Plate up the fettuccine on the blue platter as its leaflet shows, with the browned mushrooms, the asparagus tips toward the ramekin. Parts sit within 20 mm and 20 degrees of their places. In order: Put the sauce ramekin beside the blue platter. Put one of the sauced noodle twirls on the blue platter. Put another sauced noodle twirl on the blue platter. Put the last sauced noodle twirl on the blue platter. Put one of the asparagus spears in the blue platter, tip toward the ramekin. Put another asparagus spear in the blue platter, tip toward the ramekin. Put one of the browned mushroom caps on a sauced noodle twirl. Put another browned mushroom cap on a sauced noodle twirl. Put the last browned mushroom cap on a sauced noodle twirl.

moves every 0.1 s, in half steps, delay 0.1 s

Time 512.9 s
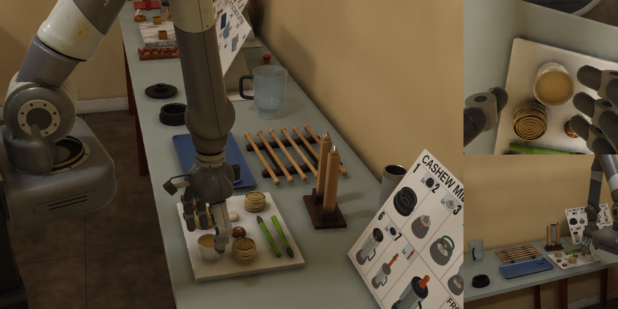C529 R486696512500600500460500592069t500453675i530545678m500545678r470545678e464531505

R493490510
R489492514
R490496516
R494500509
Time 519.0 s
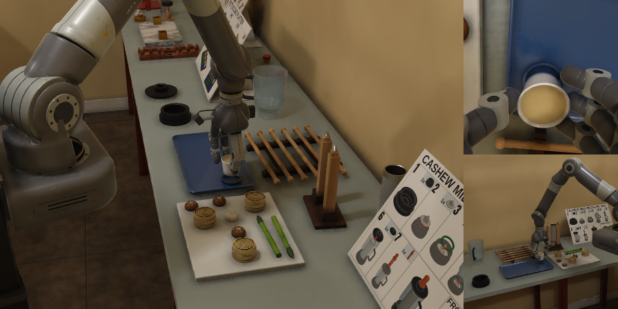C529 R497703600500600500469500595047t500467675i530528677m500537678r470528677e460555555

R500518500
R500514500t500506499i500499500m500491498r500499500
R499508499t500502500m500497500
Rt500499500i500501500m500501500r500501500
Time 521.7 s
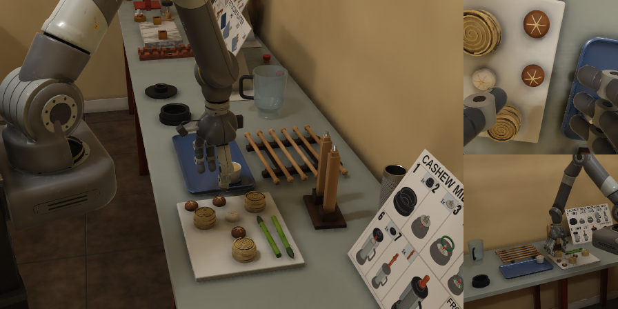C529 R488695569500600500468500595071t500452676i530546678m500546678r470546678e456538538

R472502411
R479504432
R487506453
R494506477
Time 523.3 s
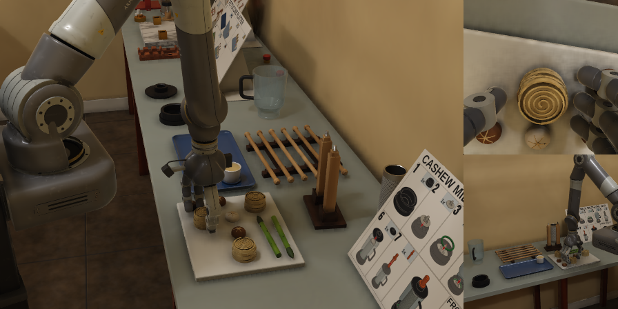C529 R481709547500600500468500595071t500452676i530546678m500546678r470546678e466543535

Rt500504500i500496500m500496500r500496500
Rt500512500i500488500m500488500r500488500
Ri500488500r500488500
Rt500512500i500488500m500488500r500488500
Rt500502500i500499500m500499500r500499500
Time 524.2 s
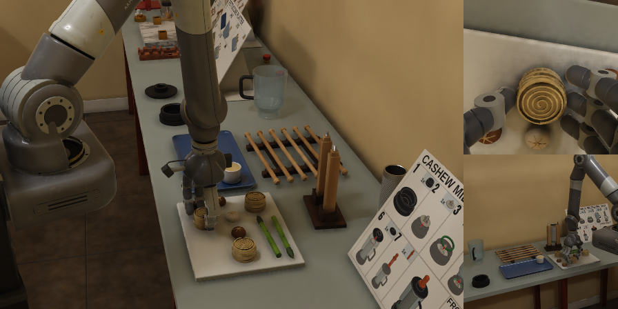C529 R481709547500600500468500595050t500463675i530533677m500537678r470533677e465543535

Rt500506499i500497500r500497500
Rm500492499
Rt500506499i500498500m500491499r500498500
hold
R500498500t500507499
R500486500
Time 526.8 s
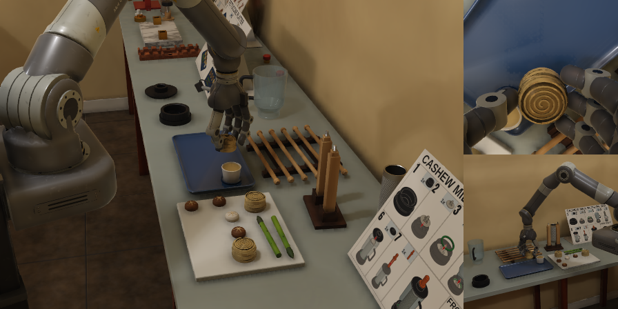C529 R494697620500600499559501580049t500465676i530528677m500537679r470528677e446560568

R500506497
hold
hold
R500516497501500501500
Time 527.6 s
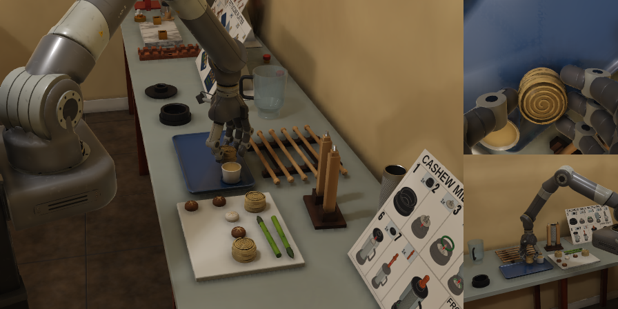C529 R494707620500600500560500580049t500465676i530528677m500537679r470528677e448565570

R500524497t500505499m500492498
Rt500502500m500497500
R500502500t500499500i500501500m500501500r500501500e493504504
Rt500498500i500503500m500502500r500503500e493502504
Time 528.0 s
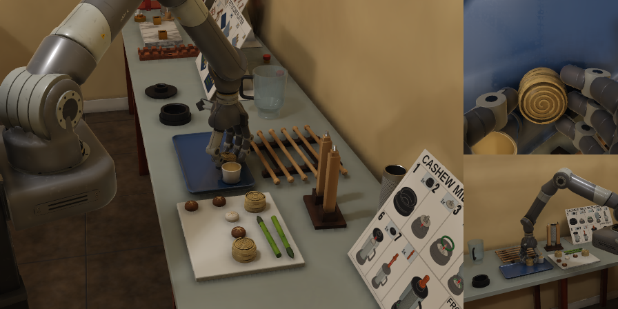C529 R494710619500600500560500580051t500464676i530528677m500538679r470528677e449567571

Rt500497500i500504500m500503500r500504500
Rt500496500i500505500m500504500r500505500
Rt500491500i500512500m500507499r500512500
Rt500493500m500503499
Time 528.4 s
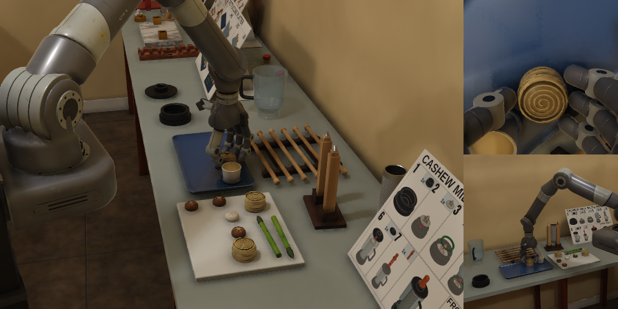C529 R494710619500600500560500580057t500461676i530533678m500542679r470533678e448567571

hold
hold
Ri500502501r500502501
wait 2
R500484500
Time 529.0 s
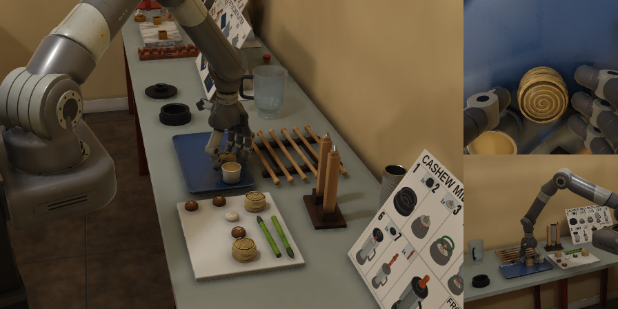C529 R494710619500600500560500580065t500455676i530544678m500544678r470544678e448567571

R500466497t500496500i500503500m500503500r500503500
R500446489
R503434475500502500500m500502500
R506448439500506500500
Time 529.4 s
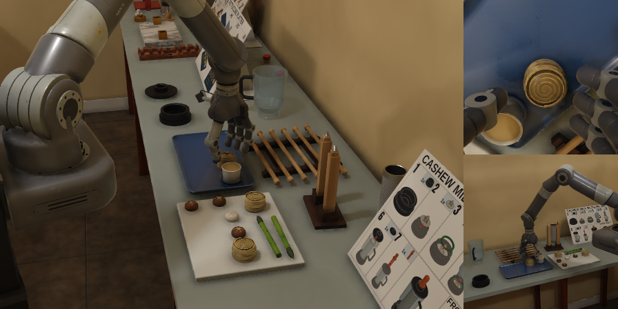C529 R494699617500600501560499580071t500452676i530546678m500546678r470546678e446559567

R510470407499510501500
R511488391499514501500
R513494390499516501500
R511498388497518500500
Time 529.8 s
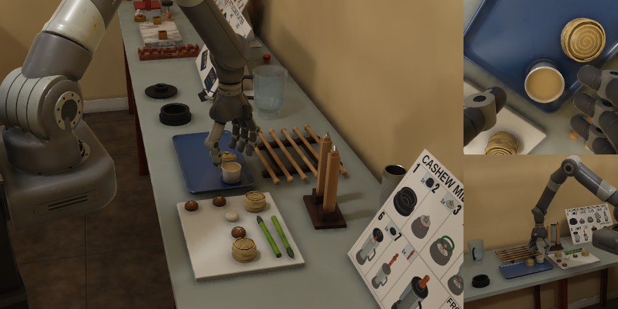C529 R496695595500600501568500574071t500451676i530546678m500546678r470546678e448548556

R511500388499518499500
R510502390500518500500
R511500391499518501500
R513500390499516501500
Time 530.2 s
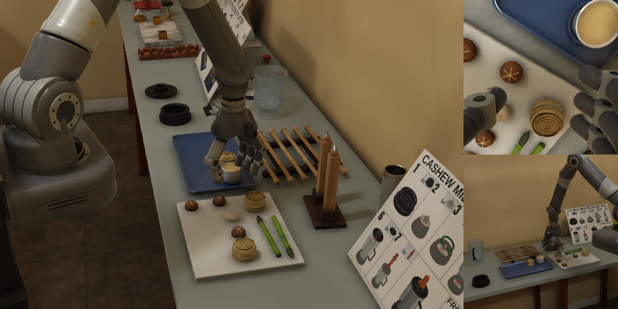C529 R499695570500600501577499564071t500451676i530546678m500546678r470546678e453542546

R510500390499516501500e519482457
R510500390499518501500
R511500391499518499500
R511502391500518500500
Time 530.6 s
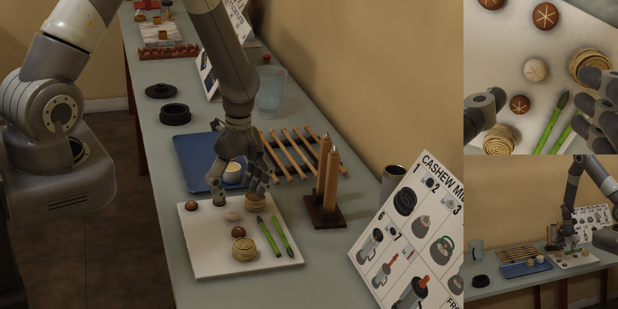C529 R501695546500600501585499553071t500451676i530546678m500546678r470546678e458538535

R510502390499518501500
R510504395499516501500
R510506407500514500500
R508510429499510499500
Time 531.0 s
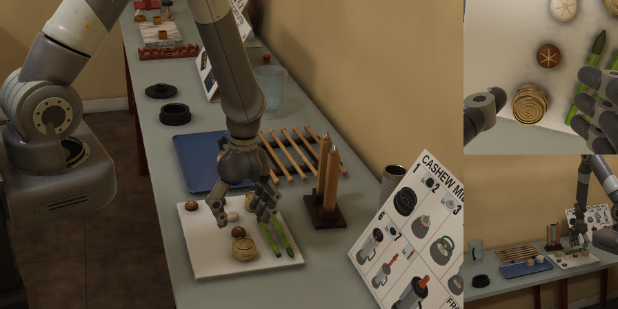C529 R504696523500600501591500542071t500451676i530546678m500546678r470546678e465536522

R504512453497506500500
R501508479
hold
R500500500500500500500
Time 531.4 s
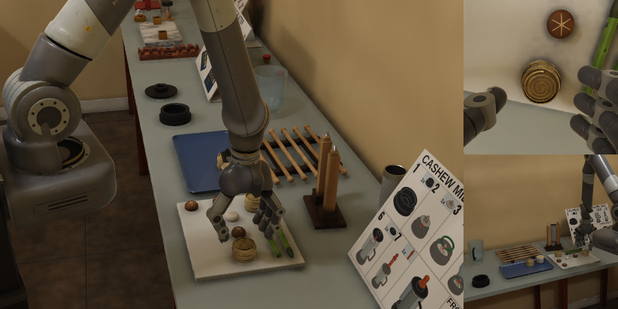C529 R504698517500600500592500540071t500451676i530546678m500546678r470546678e467537519

hold
hold
R500514500
R500528500
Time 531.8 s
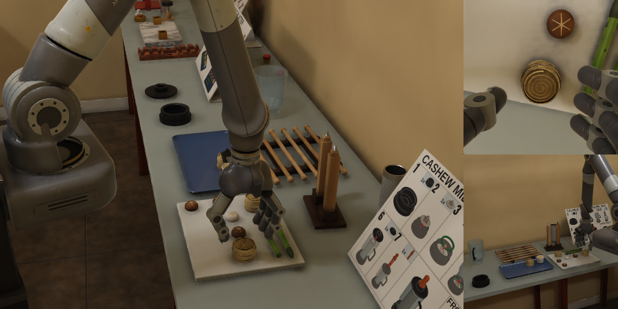C529 R504698517500600500592500540071t500451676i530546678m500546678r470546678e467537519

R500536500
R499538499
R499532499
R500524500
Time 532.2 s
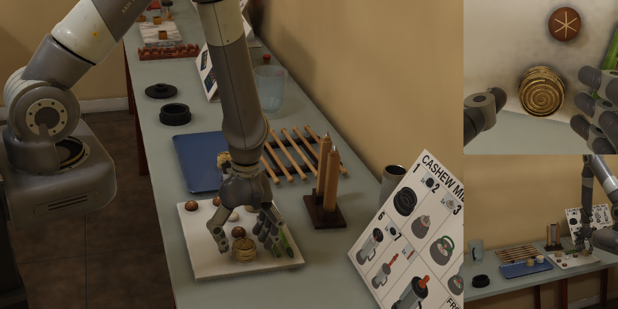C529 R504707517500600500592500540071t500451676i530546678m500546678r470546678e475543518

R500512500
hold
hold
Rt500504500i500496500m500496500r500496500
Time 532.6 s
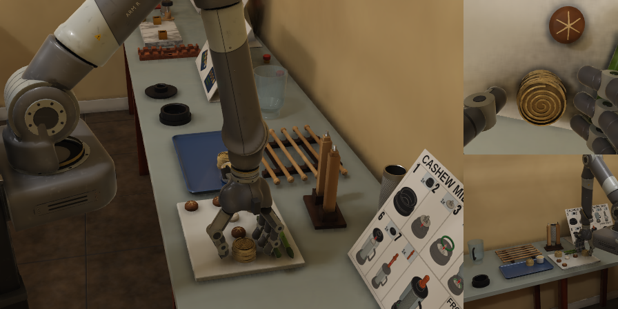C529 R504708517500600500592500540071t500451676i530546678m500546678r470546678e476544518

Rt500512500i500488500m500488500r500488500
Rt500512500i500488500m500488500r500488500
R500500500t500512500i500487500m500488500r500488500
Rt500502500i500498500m500499500r500498500
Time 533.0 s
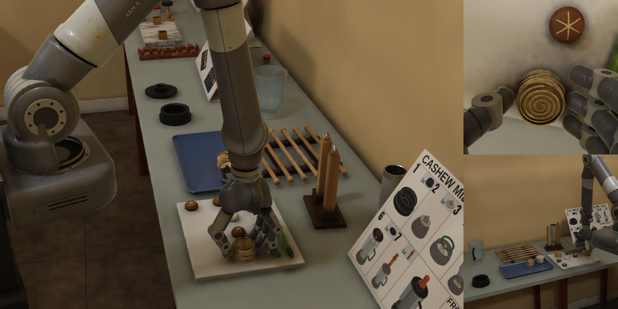C529 R504708517500600500592500540050t500462676i530534678m500535678r470534678e476544518

Rt500503499i500499499m500498499r500499499
Rt500506498i500500499m500497499r500499499
Rt500507498i500498499m500496499
Rt500508499i500497500m500493499r500497500
Rt500507499
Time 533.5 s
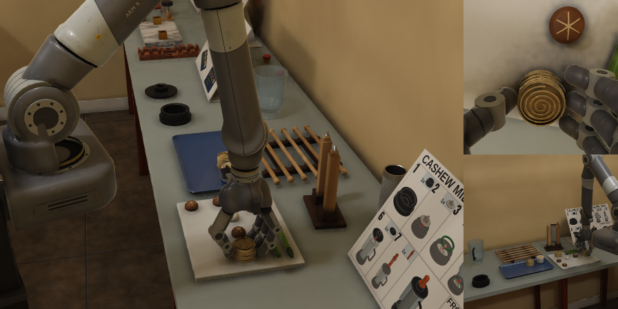C529 R504708517500600500592500540049t500464675i530532677m500536678r470532678e476544518

Ri500498500m500492499r500497500
Ri500498500m500491499
Rt500506499
R500498500t500507499r500499500
R500484500
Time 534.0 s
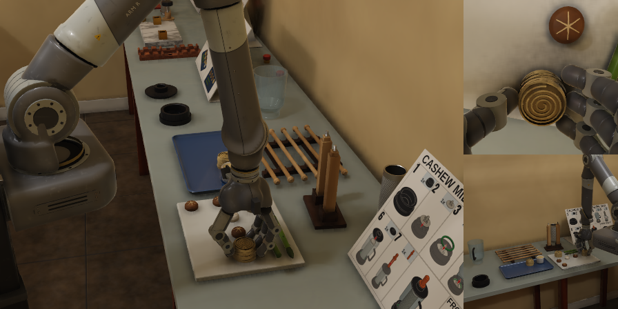C529 R504708517500600500592500540048t500465675i530529678m500536679r470529678e476544518

R500468503i500499500m500490498r500499500
R497446511
R496432524
R492442557497502500500
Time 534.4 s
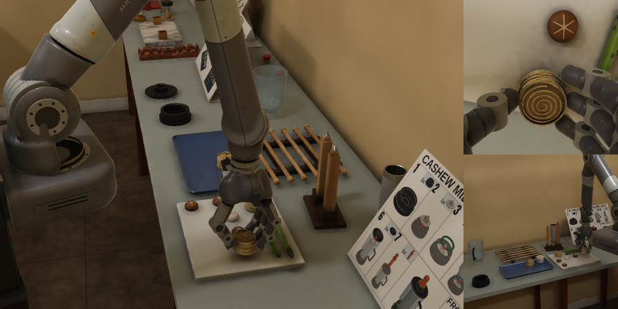C529 R504701518500600500592500540048t500465676i530528678m500537679r470528678e470539519

R488462589
R487482608499502501500
R487492610
R489498609500502500500e464514566
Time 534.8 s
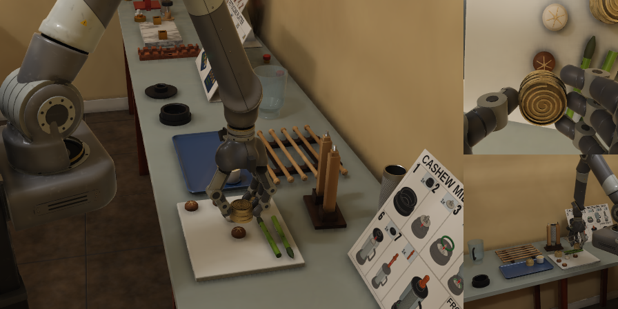C529 R502692535500600499592500539048t500465676i530528678m500537679r470528678e457535530

R487500610e465518564
R486500609500502500500
R487500608
R487500608503502500500
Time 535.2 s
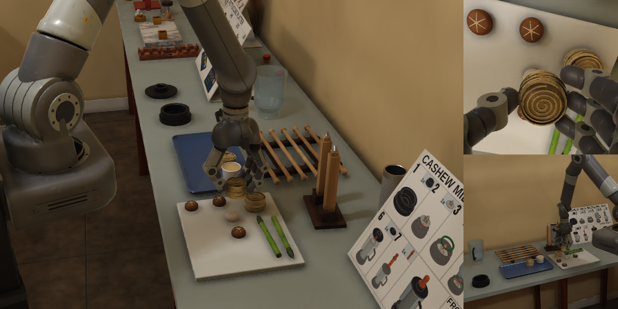C529 R499692562500600499593501537048t500465676i530528678m500537679r470528678e448540546

R486500609
R486500609500502500500
R489500609500502500500
R487500608501502499500i500499500m500488498r500499500
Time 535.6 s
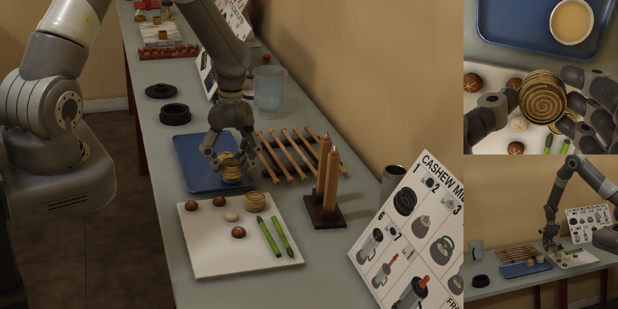C529 R496692583500600499593501535048t500465676i530528678m500537679r470528678e444544555

R487500608501502499500
R486500609
R486502609503502500500e478546546
R487504608503504500500
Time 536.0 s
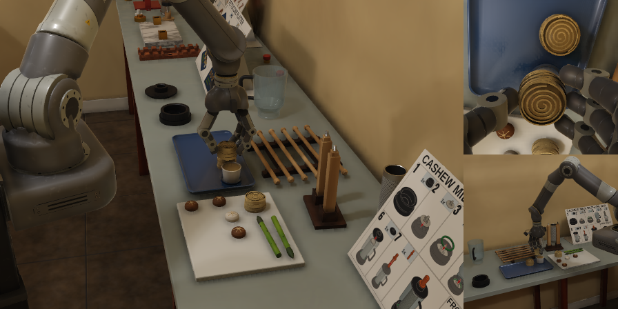C529 R493692610500600499594500534048t500465676i530527677m500536679r470527677e437555567

R489506606
R489512601
R488518589501502499500
R492524559
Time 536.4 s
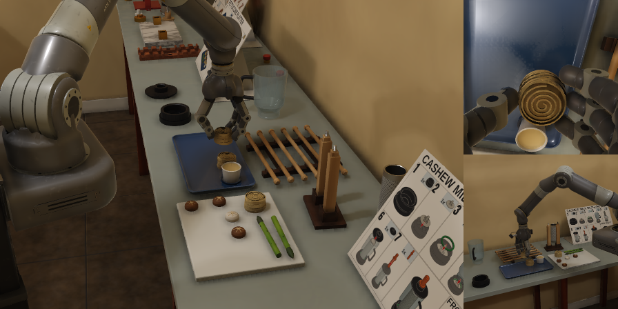C529 R490694631500600499595500532048t500465676i530527677m500536679r470527677e436565574

R498528528
R500518508
hold
hold
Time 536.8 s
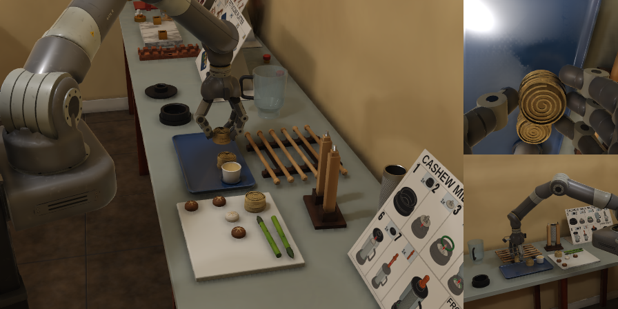C529 R489699639500600499595500531048t500465676i530527677m500536679r470527677e436573579

hold
R501500499
hold
R500508500501500501500
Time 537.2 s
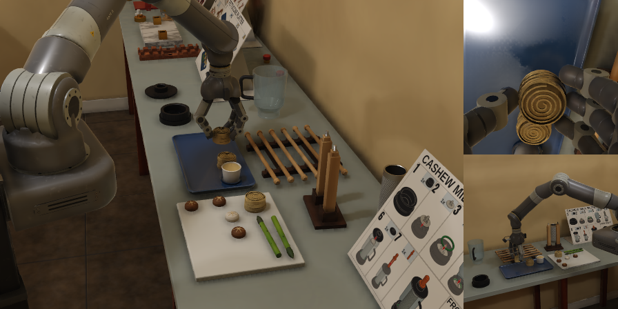C529 R489699639501600500595500531048t500465676i530527677m500536679r470527677e436573578

R499524499
R500536497
R500538500
R500534500
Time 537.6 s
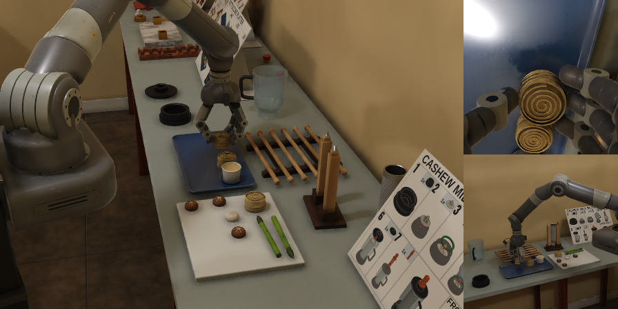C529 R489704639500600500595500531048t500465676i530527677m500536679r470527677e437577580

R500526500
R500518497t500503500m500494499
Rt500499500m500499500
Rt500499500i500502500m500502500r500502500
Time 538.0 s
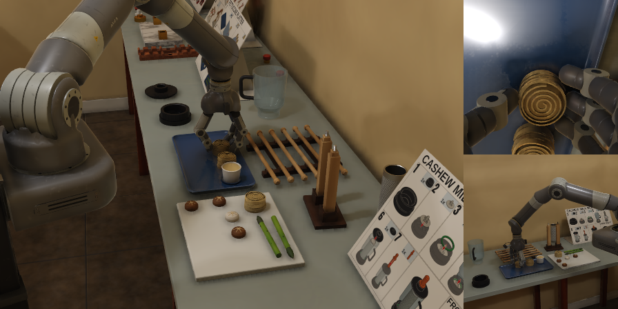C529 R489710639500600500595500531048t500465676i530527677m500536679r470527677e438579580

Rt500498500i500503500m500503500r500503500
Rt500497500i500505500m500504500r500505500
R500500500t500492499i500511500m500507499r500511500
Rt500490499i500513500r500513500
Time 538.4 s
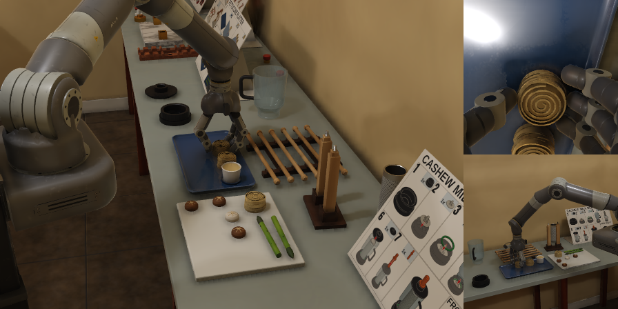C529 R489710639500600500595500531055t500462676i530531678m500540679r470531678e438579580

Rt500494500m500503500
hold
Rm500499500
hold
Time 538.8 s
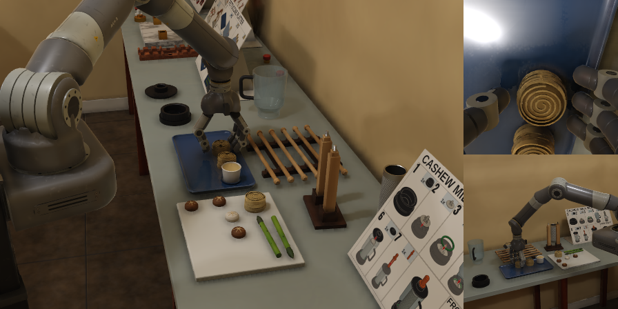C529 R489710639500600500595500531067t500454676i530542677m500544679r470543677e438579580

hold
R500484500500498500500i500501501r500501501
R500466497t500497500i500504501m500503500r500504501
R505450486
R509444467
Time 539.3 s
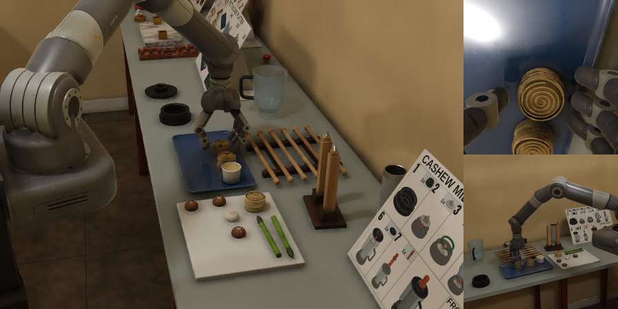C529 R489705639500600500595500532068t500453676i530545678m500545678r470545678e437574579

R520456439
R527478412499500501500
R531492399
R533496398e521460467
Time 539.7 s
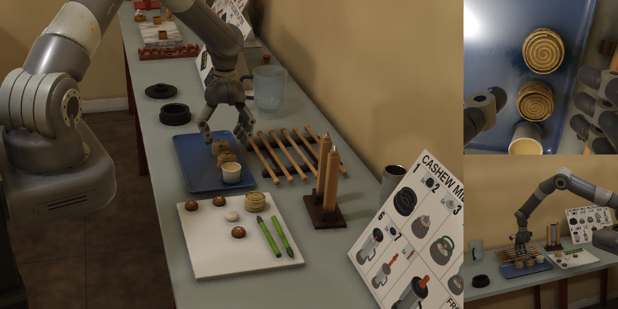C529 R493697626500600500595500532071t500452676i530546678m500546678r470546678e439565573

R533498398
R533500398
R533502395
R533500395
